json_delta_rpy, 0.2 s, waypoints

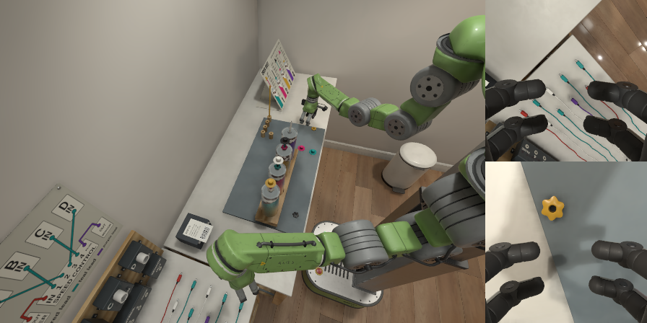R 432 -519 79, 0 1 -100, 22 98 1, 43, tips 19 -29 131, 18 30 131, -18 29 130, -18 -29 130. L 486 405 305, 0 0 -100, -71 71 0, 35, tips 18 25 130, 18 -25 130, -18 -25 130, -18 25 130. Base. Camera 388 485 1022, 27 -53 -81, -93 -34 -8

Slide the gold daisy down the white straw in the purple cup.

{"right": {"position": {"x": -19.5, "y": -9.1, "z": -35.0}, "rotation": {"roll": -0.6, "pitch": -0.3, "yaw": 0.0}, "thumb": {"thumb_x": 0.0, "thumb_y": -0.3, "thumb_z": 0.0}, "index": {"index_x": 0.0, "index_y": 0.5, "index_z": -0.5}, "middle": {"middle_x": 0.0, "middle_y": -0.1, "middle_z": 0.1}, "ring": {"ring_x": 0.0, "ring_y": -0.1, "ring_z": 0.0}}, "left": {"position": {"x": -0.2, "y": 0.0, "z": 0.0}, "thumb": {"thumb_x": 0.0, "thumb_y": -0.1, "thumb_z": 0.0}, "index": {"index_x": 0.0, "index_y": -0.1, "index_z": -0.1}, "middle": {"middle_x": 0.0, "middle_y": -0.3, "middle_z": 0.1}, "ring": {"ring_x": 0.0, "ring_y": 0.2, "ring_z": 0.1}}, "base": {"forward": -0.1, "left": 0.1, "turn_left": 0.0}}
